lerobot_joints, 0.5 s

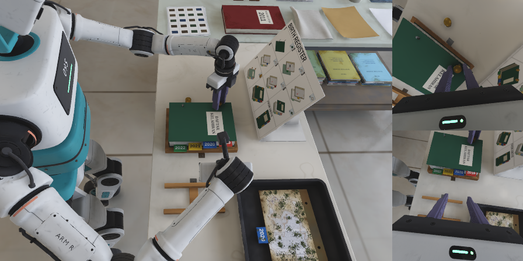R joints 54 46 -46 93 -92 85 -46, 509 -179 924, 7 50 -87, 99 -14 0, 60. L joints 63 7 -44 57 -137 104 161, 592 124 871, 1 0 -100, 77 64 1, 33. Torso joints 370. Base. Camera 346 -534 1656, 14 56 -81, 98 -18 5
{"right_j1.pos": 53.9, "right_j2.pos": 45.9, "right_j3.pos": -46.0, "right_j4.pos": 92.9, "right_j5.pos": -92.4, "right_j6.pos": 85.5, "right_j7.pos": -45.8, "right_grip.pos": 47, "left_j1.pos": 62.9, "left_j2.pos": 7.5, "left_j3.pos": -44.0, "left_j4.pos": 57.1, "left_j5.pos": -137.2, "left_j6.pos": 104.1, "left_j7.pos": 161.3, "left_grip.pos": 26, "t1.pos": 370.4, "forward.pos": 0.0, "left.pos": 0.0, "turn_left.pos": 0.0}

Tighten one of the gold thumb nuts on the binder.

{"right_j1.pos": 53.9, "right_j2.pos": 45.9, "right_j3.pos": -46.0, "right_j4.pos": 92.8, "right_j5.pos": -92.4, "right_j6.pos": 85.5, "right_j7.pos": -45.8, "right_grip.pos": 47, "left_j1.pos": 64.2, "left_j2.pos": 8.3, "left_j3.pos": -46.9, "left_j4.pos": 56.3, "left_j5.pos": -134.0, "left_j6.pos": 103.0, "left_j7.pos": 144.8, "left_grip.pos": 14, "t1.pos": 370.4, "forward.pos": 0.0, "left.pos": 0.0, "turn_left.pos": 0.0}
